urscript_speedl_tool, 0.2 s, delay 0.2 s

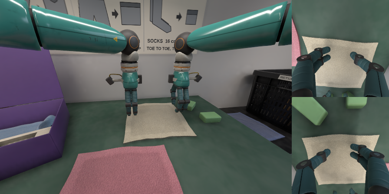R 133 210 384, 0 100 -1, 12 -1 -99, 50, tips 0 -34 145, 12 33 147, -12 33 146. L -57 208 359, 0 100 0, -14 0 99, 50, tips 0 34 146, 12 -33 147, -12 -33 147. Base. Head 0 24. Camera 269, 0 41 91, 100 0 0

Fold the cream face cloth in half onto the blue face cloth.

speedl(in_tool([0.000, 0.002, 0.066, -0.01, -0.02, 0.02]), a=5) # right
rq_move(154) # right
set_thumb([0.000, 0.000, 0.000]) # right
set_index([0.000, 0.000, 0.000]) # right
set_middle([0.000, 0.000, 0.000]) # right
speedl(in_tool([0.000, -0.003, 0.070, 0.00, 0.00, 0.00]), a=5) # left
rq_move(153) # left
set_thumb([0.000, 0.000, 0.000]) # left
set_index([0.000, 0.000, 0.000]) # left
set_middle([0.000, 0.000, 0.000]) # left
set_base([0.000, 0.000, 0.00])
set_head([0.00, 0.00])
